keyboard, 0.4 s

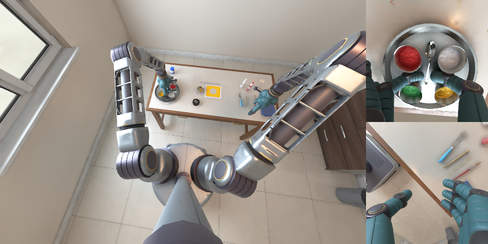R 620 942 485, 0 100 0, 74 0 67, 96, tips 0 -63 232, 37 60 234, 0 61 235, -37 60 235. L -165 1108 783, 7 100 2, -6 2 -100, 16, tips 0 23 208, 37 -164 207, 0 -20 211, -37 -160 210. Camera 1870, 0 93 36, 100 0 0

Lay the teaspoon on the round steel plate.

L> r2 ring 0 -3 -3
